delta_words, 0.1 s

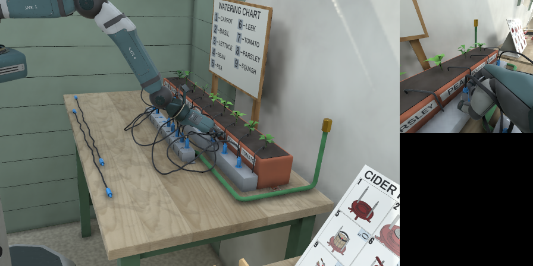R 82 533 1244, 46 72 52, 73 3 -68, 3, tips 18 34 107, 18 58 108, 7 45 63. Base. Camera 1427, 2 39 92, 100 -6 0

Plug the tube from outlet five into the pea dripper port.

R down 5 away 2 tipaway 0 close 3t501506497i501493497m500500500 B500500500
